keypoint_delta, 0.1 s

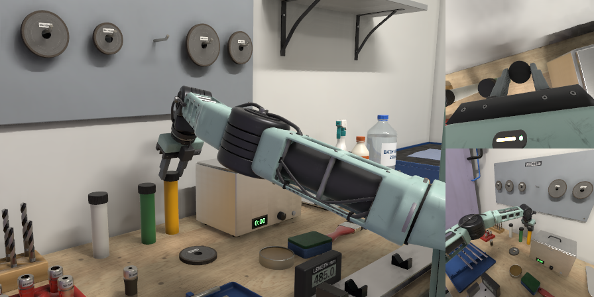R -140 242 1074, -31 86 40, 79 0 61, 43. Camera 1311, 0 16 99, 100 0 0

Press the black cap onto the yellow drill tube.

R499498500509501505494500493
